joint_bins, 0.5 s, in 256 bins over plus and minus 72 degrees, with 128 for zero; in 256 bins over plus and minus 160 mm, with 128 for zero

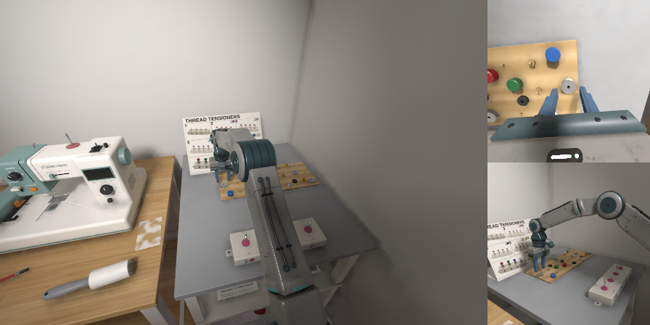R joints -1 49 6 64 -4 67 8, 706 54 51, 0 1 -100, 2 100 1, 42. Torso joints 444. Base. Camera 9 128 633, 79 -20 -57, -25 -97 0

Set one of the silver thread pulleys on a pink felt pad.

128 131 128 130 128 123 128 97 128 128 128 128
